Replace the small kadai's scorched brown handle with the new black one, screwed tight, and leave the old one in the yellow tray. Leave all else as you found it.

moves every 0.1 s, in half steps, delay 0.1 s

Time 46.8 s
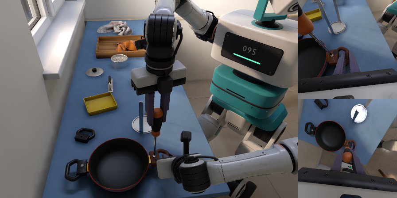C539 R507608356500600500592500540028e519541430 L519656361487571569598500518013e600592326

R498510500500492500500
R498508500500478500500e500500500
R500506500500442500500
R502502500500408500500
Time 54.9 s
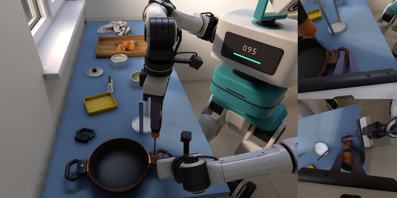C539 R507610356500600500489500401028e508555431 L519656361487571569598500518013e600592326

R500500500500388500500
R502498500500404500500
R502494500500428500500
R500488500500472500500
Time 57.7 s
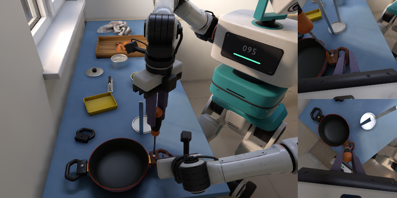C539 R507608357500600501577500564028e517542430 L519656361487571569598500518013e600592326

R500500500500540500500
R498500500500516500500
hold
hold
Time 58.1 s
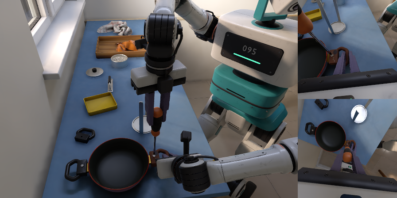C539 R507608356500600501592500540028e519541430 L519656361487571569598500518013e600592326

R500500500500500500500
hold
R500502500
R502506500500498500500
R500510500500492500500
R500510500500478500500
R500506500500444500500
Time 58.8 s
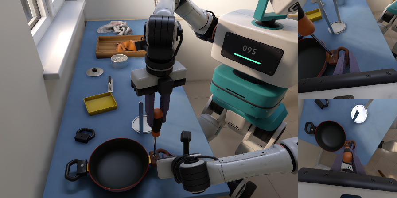C539 R507609356500600501591500542028e518541430 L519656361487571569598500518013e600592326

R500502500500410500500
R500500500500392500500
R500500500500386500500e490508502
R500500500500386500500
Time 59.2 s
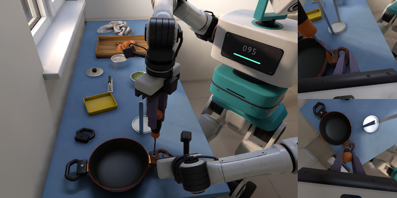C539 R507610356500600501552500586028e516544431 L519656361487571569598500518013e600592326

R500502500500386500500
R500502500500384500500
R498502500500384500500
R498502500500386500500
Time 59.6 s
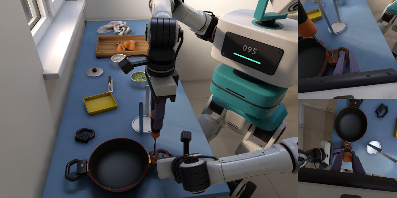C539 R507610356499600500468499595028e513546431 L519656361487571569598500518013e600592326

R498502500500386500500
R500502500500386500500
R500502498500386500500e496508501
R500502498500384500500
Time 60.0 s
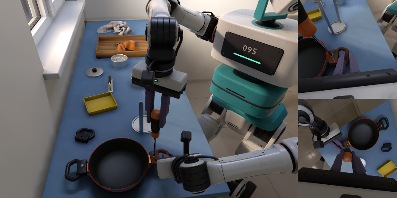C539 R507610357499600500407499537028e511550431 L519656361487571569598500518013e600592326

R500502500500384500500
R500502500500386500500
R500502500500386500500
R500502500500386500500
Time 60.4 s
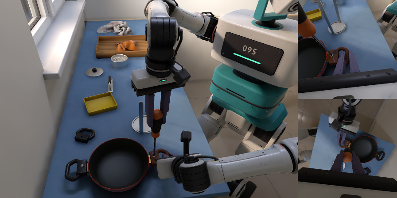C539 R507610356500600499412499453028e510552431 L519656361487571569598500518013e600592326

R500502500500386498500
R500502500500384498500
R502502500500384500500
R502502500500386500500e501504496
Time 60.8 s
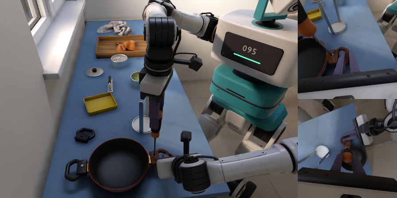C539 R507610357501600499478499402028e508555431 L519656361487571569598500518013e600592326

R502502498500388500500
R500502500500404500500
R500502500500426500500
R500502500500458500500
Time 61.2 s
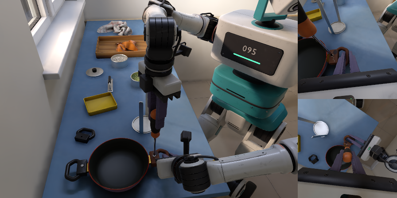C539 R507610356500600500555500417028e508556430 L519656361487571569598500518013e600592326

hold
R502502500500498500500
hold
L500500500500500500517
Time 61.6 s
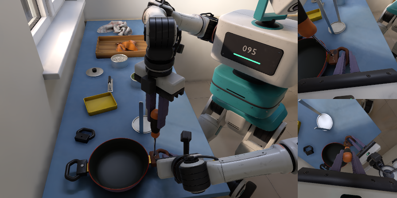C539 R507610357500600500570500429028e508557430 L519656361487571569598500518013e600592326

hold
hold
hold
hold
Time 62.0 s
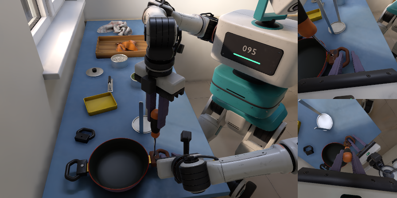C539 R507610357500600500570500429028e508557430 L519656361487571569598500518030e600592326

L500500500
R500500500 L500498500
R500494500 L500492492
R503484504 L503482483500498498500
R510472520500496500500 L505470473497494494500
R519464545500492500500 L503462465493486485500e506460497
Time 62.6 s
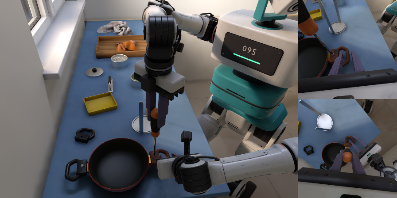C539 R507609357501600500570499429028e508556431 L519654359487571569598500519030e600591325

R531468573500488500500 L498462468486468470500e497444496
R541478596502484498500 L490466480477452458500e491430508
R548488609502482498500 L484472493472440450500
R551492612502482498500 L478474500468432451500
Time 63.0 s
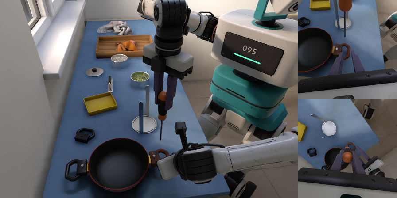C539 R514603371500600499576500435028e501552444 L519647353488580558590483541030e600580325

R551496614502482500500e474496585 L475478507467426456500
R551498614504482499500e481496581 L473480509466422460500
R548500607504482497500e486500574 L472484512465418466500
R541502594502484498500e490502565 L472488512464418474500
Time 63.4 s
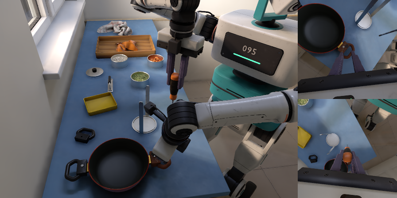C539 R525602396500600499584500446028e495551463 L513642354494595531546475585030e592565335

R529500566502488498500 L476498511466426482500
R518500537 L480506510471438487500e463496558
R507500515502498500500 L487514507482460491500e474514536
R503500504 L494516503491478496500e489514514
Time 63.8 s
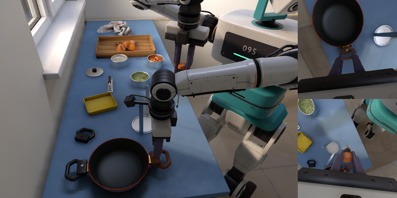C539 R531602411501600500589499454028e494552474 L508641356499600504492496600030e583559350

L498510500e496508503
L498502500498498500500
hold
hold
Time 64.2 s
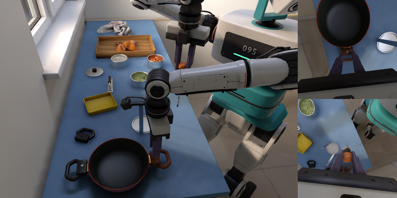C539 R531602411500600500589500454028e494552474 L507643357500600500482500598030e580561352

hold
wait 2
L502502500
hold
L500500498
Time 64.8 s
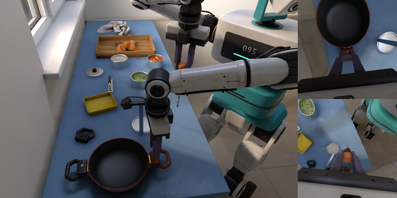C539 R531602411500600500589500454028e494552474 L507643357500600500482500598030e581561352

hold
hold
L500506500
L500512500
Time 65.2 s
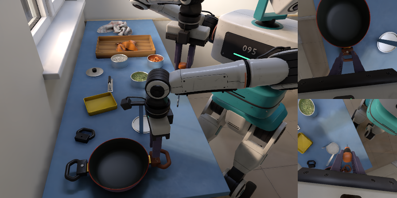C539 R531602411500600500589500454028e494552474 L507643356500600500482500598030e581561352

L500520500500502500500e500516492
L500526500e502524487
L500528498
L498524498
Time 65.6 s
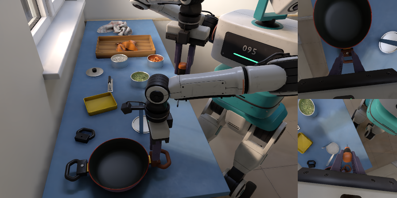C539 R531602411500600500589500454028e494552474 L507648356500600500483500598030e580564350

L498514500500502502500
L500508502
L502504500500500500500
L500502500
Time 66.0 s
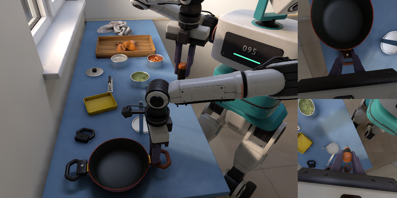C539 R531602411500600500589500454028e494552474 L507650356500600500483500599030e580566350

hold
L500500500500500500477
hold
hold
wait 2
